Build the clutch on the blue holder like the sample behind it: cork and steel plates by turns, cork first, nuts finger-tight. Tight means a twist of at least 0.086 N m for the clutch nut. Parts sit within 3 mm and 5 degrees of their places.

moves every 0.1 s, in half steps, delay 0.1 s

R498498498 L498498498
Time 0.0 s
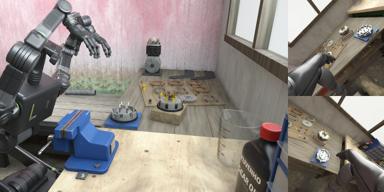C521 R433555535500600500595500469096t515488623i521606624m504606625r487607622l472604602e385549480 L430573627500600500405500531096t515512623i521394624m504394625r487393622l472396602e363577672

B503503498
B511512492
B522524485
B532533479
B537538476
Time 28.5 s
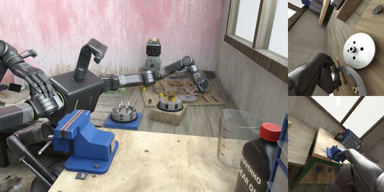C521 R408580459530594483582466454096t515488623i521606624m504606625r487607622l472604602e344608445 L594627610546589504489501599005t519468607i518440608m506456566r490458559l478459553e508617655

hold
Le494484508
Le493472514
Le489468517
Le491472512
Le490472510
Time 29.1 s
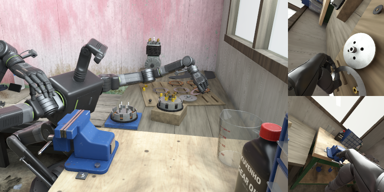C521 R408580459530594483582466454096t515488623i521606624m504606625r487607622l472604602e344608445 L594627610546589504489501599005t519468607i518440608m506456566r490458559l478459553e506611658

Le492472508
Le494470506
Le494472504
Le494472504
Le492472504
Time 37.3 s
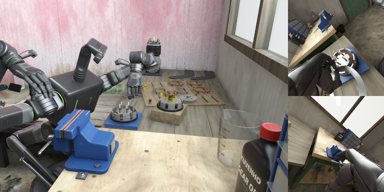C521 R408580459530594483582466454096t515488623i521606624m504606625r487607622l472604602e344608445 L484613539500600501509499600005t519469607i518440607m506456567r490458560l478459554e509583636

L466498401498506498500e497470396
L470506415
L482524449
L493536482
L500528502
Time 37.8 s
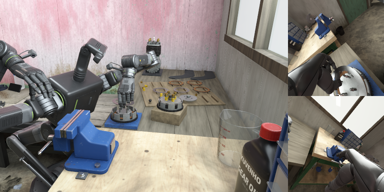C521 R408580459530594483582466454096t515488623i521606624m504606625r487607622l472604602e344608445 L477615516500600501513499599005t519469607i518440607m506456567r490458560l478459554e510578612

L500510504
hold
hold
hold
hold
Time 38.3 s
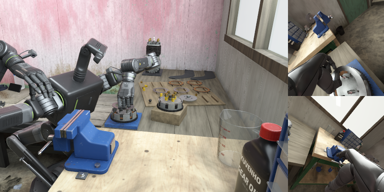C521 R408580459530594483582465454096t515488623i521606624m504606625r487607622l472604602e344608445 L477618516500600500513500599005t519469607i518440607m506456567r490458560l478459554e510578612

hold
L502496504
hold
L500498504
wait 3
L500500502500504496500
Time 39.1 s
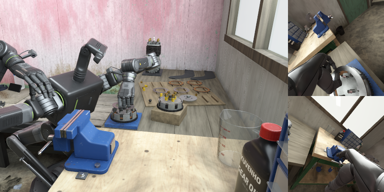C521 R408580459530594483582466454096t515488623i521606624m504606625r487607622l472604602e344608445 L477618516500600500513500599005t519469607i518440607m506456567r490458560l478459554e510578613

L500506502498506494500
L500510500496508490500
L500514500495508488500
L498516500498506492500
L498520502
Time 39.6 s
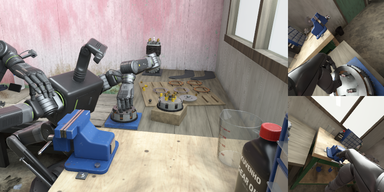C521 R408580459530594483582466454096t515488623i521606624m504606625r487607622l472604602e344608445 L477621516507600497519501598005t519469607i518440607m506456567r490458560l478459554e511579612

L500518502e502504500
L500514502
L498508502
hold
Lt499497498
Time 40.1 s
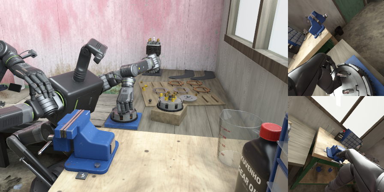C521 R408580459530594483582466454096t515488623i521606624m504606625r487607622l472604602e345608445 L477625516507600497519501598005t519469607i518440607m506456567r490458560l478459554e511580612

hold
hold
L500496504t500499499i500502499
L500494504t501500500i500501500
Lt500501500i500499500
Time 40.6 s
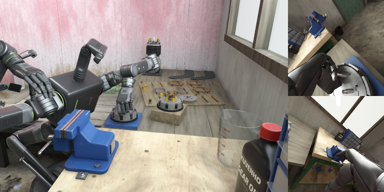C521 R408580459530594483582466454096t515488623i521606624m504606625r487607622l472604602e345608445 L477625516507600497519501598005t519469607i518440607m506456567r490458560l478459554e511580613

L500496504t500502500i500498500
L500496504t500503499i500497500
L500492504t500503500i500497500
L500476502t499506500i499492500m500500503r500500502l500500502
L498460502m500500505l501502503
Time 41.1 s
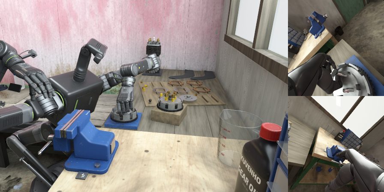C521 R408580459530594483582466454096t515488623i521606624m504606625r487607622l472604602e345608445 L478623516507600497519501598012t519474607i518435607m506456568r490458560l478459555e511580613

L498446502t498502499m500500505l501501504
L498444502m500500504r500500502l501501503
L498462502l500500502e492484500
Lr499500502
Ll500500501
